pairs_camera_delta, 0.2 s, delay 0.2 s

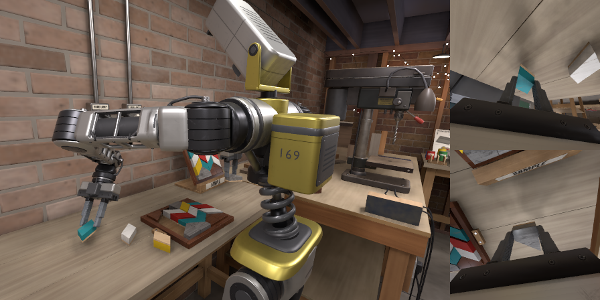R 27 111 1095, -4 98 20, 62 -13 78, 49. L -411 221 710, -9 92 -38, 99 6 -9, 33. Base. Camera 439, 4 -98 -20

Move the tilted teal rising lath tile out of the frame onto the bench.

R: position x=+0 y=+0 z=+0 grip=-5 | L: position x=-2 y=+30 z=+6 rotation rx=+0.1 ry=+0.1 rz=+0.1 grip=-9 | base forward=+0 left=+0 turn_left=+0.0
